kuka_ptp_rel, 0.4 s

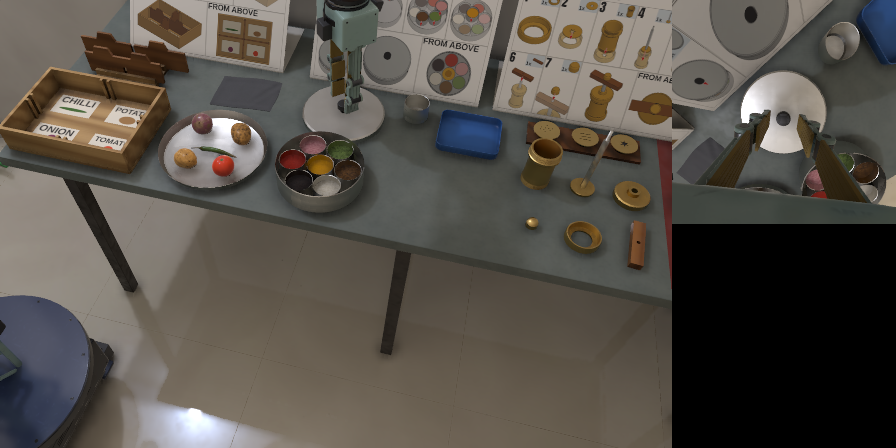R joints -41 70 65 0 45 0, 775 651 66, 0 0 -100, 66 -75 0, 55. Torso joints 262. Base. Camera 997 -366 955, -14 59 -80, 97 24 1

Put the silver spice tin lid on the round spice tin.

PTP_REL {A1 0.05, A2 1.26, A3 -0.62, A4 0.45, A5 -0.56, A6 -0.38}
GRIP(14.6)
